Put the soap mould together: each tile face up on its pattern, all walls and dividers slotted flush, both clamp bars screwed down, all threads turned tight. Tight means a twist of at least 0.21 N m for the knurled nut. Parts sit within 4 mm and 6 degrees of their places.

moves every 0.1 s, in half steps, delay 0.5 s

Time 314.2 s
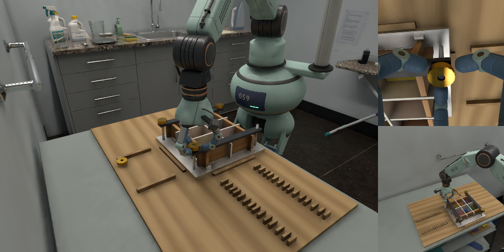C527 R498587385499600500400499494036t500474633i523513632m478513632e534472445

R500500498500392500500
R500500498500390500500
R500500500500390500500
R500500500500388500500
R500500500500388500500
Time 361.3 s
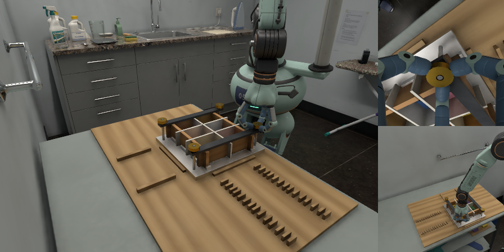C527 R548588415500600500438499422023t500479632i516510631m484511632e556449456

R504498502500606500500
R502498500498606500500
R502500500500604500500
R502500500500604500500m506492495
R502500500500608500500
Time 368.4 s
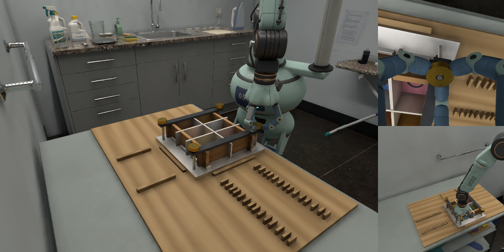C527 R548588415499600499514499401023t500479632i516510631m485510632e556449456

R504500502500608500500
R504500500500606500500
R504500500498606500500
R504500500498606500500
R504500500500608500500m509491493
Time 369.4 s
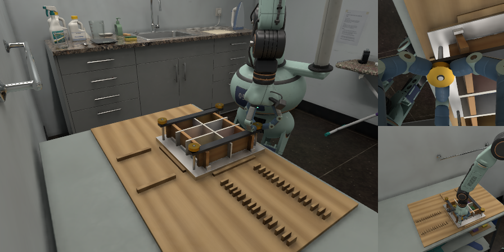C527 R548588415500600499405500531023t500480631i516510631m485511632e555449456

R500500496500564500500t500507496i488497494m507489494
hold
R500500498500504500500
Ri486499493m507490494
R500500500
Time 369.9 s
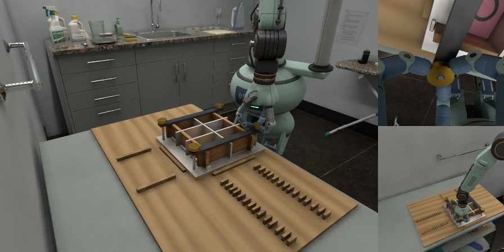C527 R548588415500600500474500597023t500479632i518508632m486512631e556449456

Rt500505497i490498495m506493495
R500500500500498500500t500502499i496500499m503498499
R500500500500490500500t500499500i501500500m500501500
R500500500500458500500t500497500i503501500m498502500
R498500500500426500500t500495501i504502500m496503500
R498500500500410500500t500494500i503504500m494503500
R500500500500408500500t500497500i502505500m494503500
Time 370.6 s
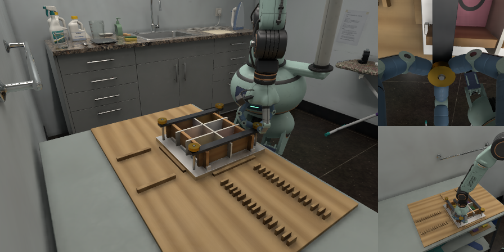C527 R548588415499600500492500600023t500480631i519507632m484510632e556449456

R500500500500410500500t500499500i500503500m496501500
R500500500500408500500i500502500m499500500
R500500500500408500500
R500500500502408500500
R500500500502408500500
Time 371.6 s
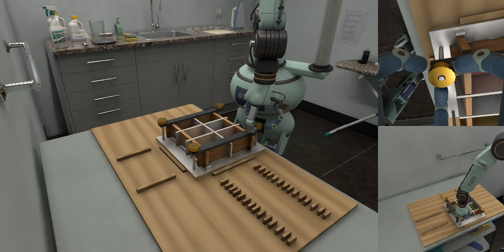C527 R548588415499600500400499504037t500474632i523513632m477514632e556449456

hold
hold
R500500502500502500500t500505500i496498500m504498500
R500500502500504500500
R500500500500508500500i496498500m504498500
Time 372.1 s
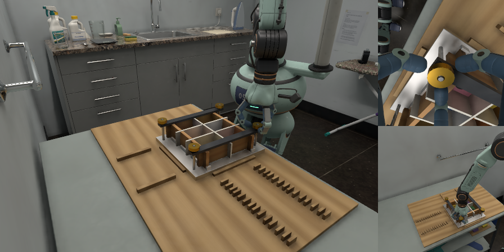C527 R548588415499600499419499441037t500474632i523513632m477513632e556449456

R500500498500514500500t500503500i496498500m504497500
R500500500500526500500i496498500m504497500
R500500500500538500500t500503500i496498500m499500500
R500502500500558500500t500500499i498499499m502498499
R500502500500578500500t500503498i494497496m506495496
R500500500500586500500t500506496i491495494m511492493
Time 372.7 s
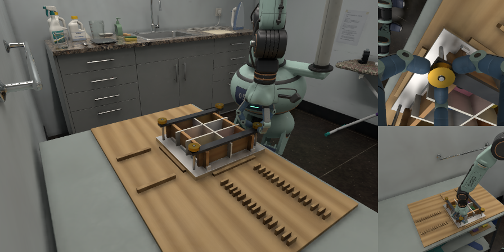C527 R548588415499600499417499444029t500478632i520511632m481512632e556449456

R500500500500588500500t500506497i491496495m509494494
R500500500500590500500t500504498i492499496m507494495
R500500502498584500500t500504498i490501496m506491495
R502500502498554500500t500505497i489503495m506488493
Rt500506496i487503494m506485493
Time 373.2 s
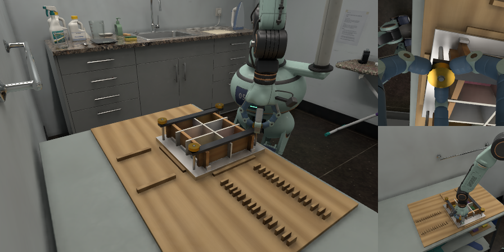C527 R548588415499600499401499487025t500479632i518509632m482511633e556449456

Rm504485493
Rm504484494
Rt500505497i492499496m505490495
Rt500502499i497500499m501496499
Rt500499500i501500500m499500500
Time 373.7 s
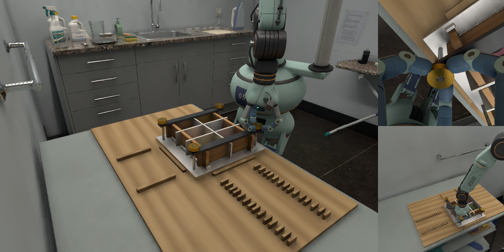C527 R548588415499600499417500555023t500480632i517507632m487515632e556449456

Rt500497500i502501500m497501500
Rt500495501i504503500m495501500
Rt500491501i507506500m490502500
R500500500t500494501i507507501m489500501
Rt500497500i504504501m493498501
R498496500i502502501
R498476500500496500500i501501501
R494456496500486500500i500501500m500499500
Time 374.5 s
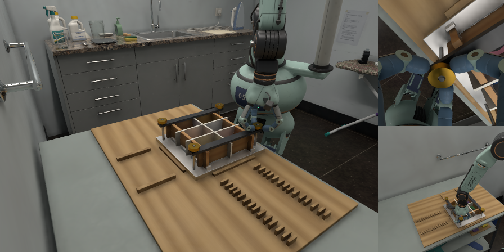C527 R548588415499600499418500557031t500476632i520509632m483517632e556449456

R484452489500458500500
R473458483502428500500
R467470478502416500500
R465480478500412498500
R467486480500414498500
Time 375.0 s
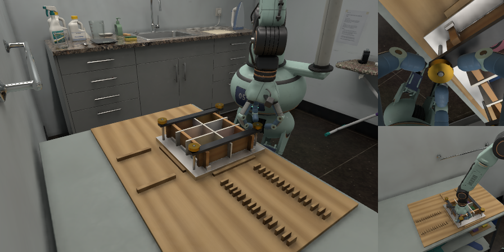C527 R548584415499600499416500554043t500471632i526514633m475515633e556448458

R467488478500412500500
R467492478500412500500
R467494480500414500500
R467496480500414500500
R467496478500412500500
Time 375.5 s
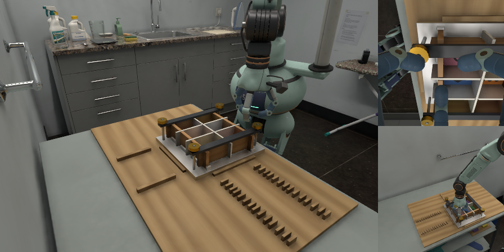C527 R540576410500600499401500488042t500471632i525515632m475515633e555444462

R469496479498414500500
R469498481500412500500
R467500480500412500500
R467500478500414500500
R469502481500414500500
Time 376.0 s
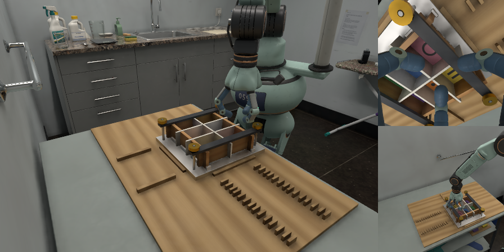C527 R531573405501600500441500419042t500471632i525515632m475515633e551447461

R467502480498412500500
R469502481498414500500
R469502479500412500500
R467504478500412500500
R467506480498414500500
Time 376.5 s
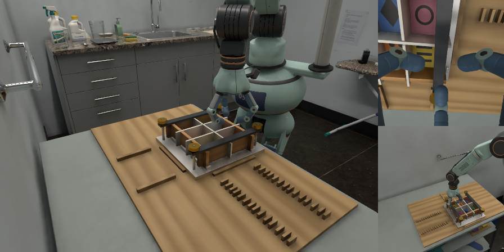C527 R522573399501600500520500402042t500471632i525515632m475515633e547451458

R469506481498414500500
R469506481498412502500
R467508480500412502500
R467510480500414500500
R469514479498414500500
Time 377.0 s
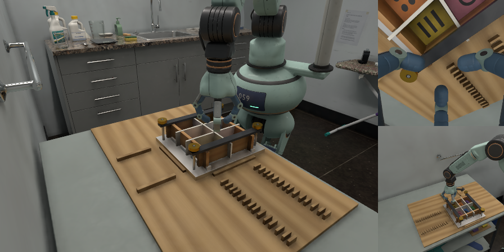C527 R513574394501600501585500448042t500471632i525515632m475515633e543456454

R471516481498416500500
R473522483500426500500
R477526487500440500500
R488518493498466500500
R498506498
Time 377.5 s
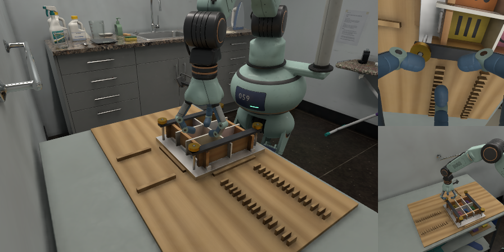C527 R504576388500600500596500527042t500471632i525515632m475515633e538462450

hold
R500500500500500500500
hold
R500502500
R500510500500500502500t500503499i497498498m503498498
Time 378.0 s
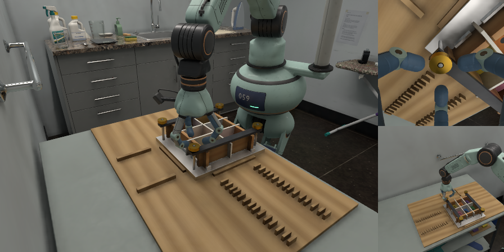C527 R498581385500600500570500572042t500471632i525515632m475515633e534470447

R502520500t500502500i498498500m502498500
R502524498t500503499i496497498m504497498
R500526500t500506498i492495497m508495497
R498520500t500501500i498499500m502499500
R500510500t500499501i502501502m498501502
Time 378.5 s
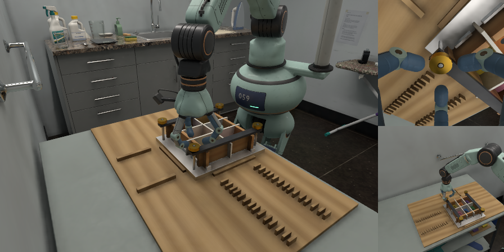C527 R498582385500600500570500572042t500471632i525515632m475515632e534470447

R500504500t500497502
hold
hold
R500500500500504500500t500506500i496498500m504498500
R500500500500506500500
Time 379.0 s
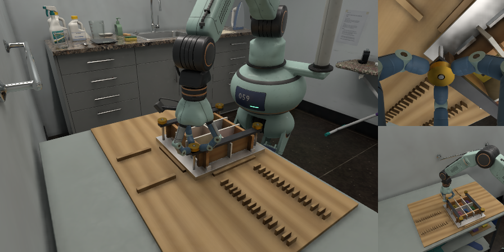C527 R498587385499600500570500572030t500476631i519511630m481511631e533473445

R500500500500508500500t500506500i496498500m504498500
R500500500500514500500t500501500i496498500m504498500
R500500500500524500500t500498500i496498500m504498500
R500500500500538500500t500499499i499500499m501499499
R500502500500566500500t500503498i495498497m504497497
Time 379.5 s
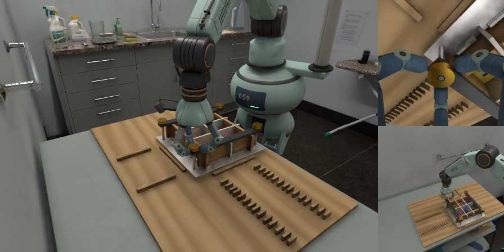C527 R498588385499600500571500571032t500477633i521512633m479512633e533473445

R500502500500592500500t500507496i491496494m508494494
R500500500500604502500t500508495i488494492m511493492
R500500498500608502500t500507496m510491493
R498498498500608500500i489496494
R498498500500608500500m508491494
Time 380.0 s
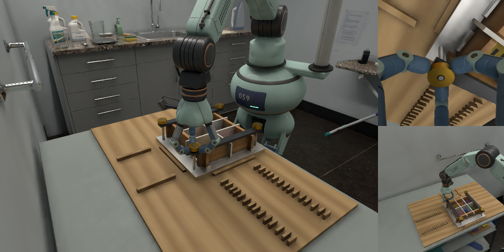C527 R498588385500600500587500550027t500478632i518510633m482511633e533473445

R498498500500606500500
R498498500500608500500
R498500500500608500500
R498500500500608502500
R498498500500606502500
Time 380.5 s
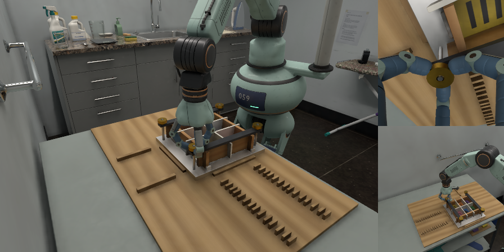C527 R498588385499600500590501456023t500480631i517508631m485512631e534473445

R498498502498606500500i489497494m507490494
R498500502498606500500
R500500502500606500500
R500498502500608500500
R500500502500608500500
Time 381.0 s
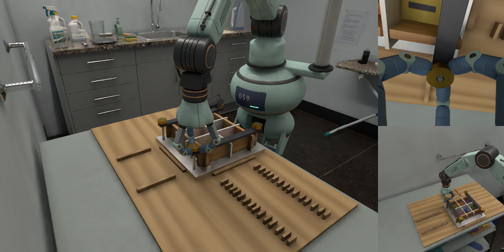C527 R498588385499600501511501401023t500480631i517508631m485512631e534473445

R500500502500608500500
R500498502500606502500
R500500502500606502500i489498494m507489494
R502500500498608500500i488499494m504486494
R502500502500608500500
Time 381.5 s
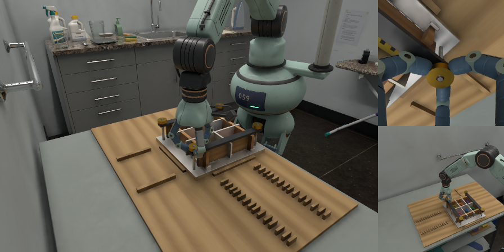C527 R498588385499600500421500438023t500480631i517508631m485512631e533473445

R502498502500600502500
R502500502500564500500i486505495m505485493
R502500500500526500500
R502500500
Rt500509495i491500496m504483493
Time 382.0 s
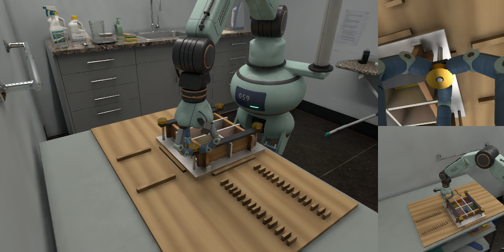C527 R498588384500600500405500532023t500480631i518504631m485513632e533473445

R504500502500506500500i491499495m505482492
R504500502500534500500t500510494i490498495m505481491
R506500502500562500500
R506500502500578502500i489500495
R504500502500574502500i486501494m509487491
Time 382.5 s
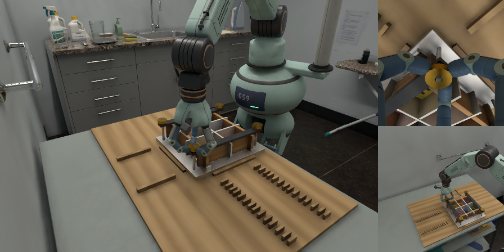C527 R498588385499600500425499566023t500479632i514509631m486514632e533473445

R502500500500546500500
R500500500500518500500t500509495i486497492m509492493
Ri486496492m510497495
hold
Rt500506497i489496494m508498496
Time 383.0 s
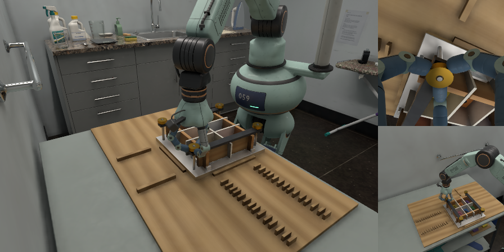C527 R498588385499600500462499592023t500480631i517507632m483509632e533473445

Rt500502499i496499498m503499499
Rt500499500i501500500m499500500
Rt500497500i502502500m497501500
Rt500495500i503503500m496502500
Rt500491502i507505500m493508501
Rt500491501m494509501
Rt500496500i504502500m497507501
R500496500m499504501
R500476500t500502500
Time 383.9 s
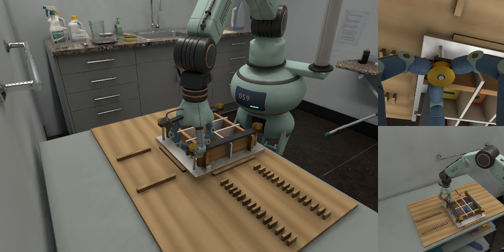C527 R498588385499600500475499597026t500478632i519510632m481504631e534473445

R500452500
R500428500m500501500
R500414500
R500410500
R500416500500500498500
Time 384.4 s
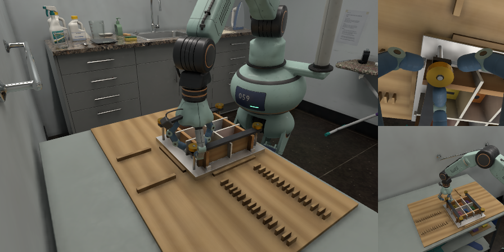C527 R498588385499600500475499597042t500470632i525515632m475513632e533473445

R500428498
R500446500
R500472500
R500490500
hold
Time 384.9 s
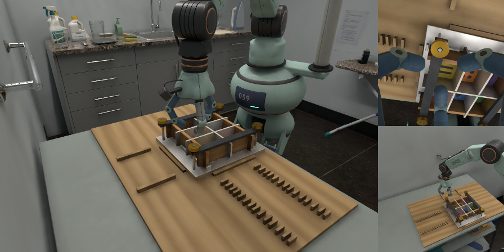C527 R498568385499600500475500597042t500471632i525515632m475514632e537463451

hold
hold
hold
hold
hold
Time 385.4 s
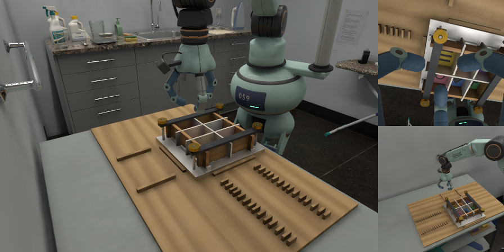C527 R498556385500600500475500597042t500471632i525515632m475514632e538459454

hold
hold
hold
hold
hold
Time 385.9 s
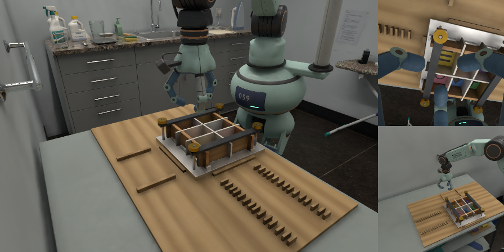C527 R498556385500600500475500597042t500471632i525515632m475514632e538459454

hold
hold
hold
hold
hold
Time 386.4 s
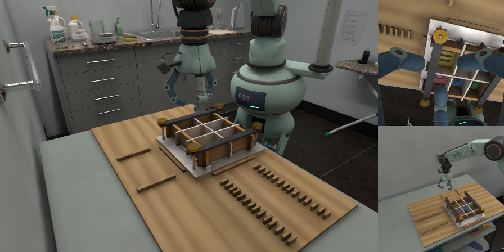C527 R498556385500600500475500597042t500471632i525515632m475514632e538459454

done
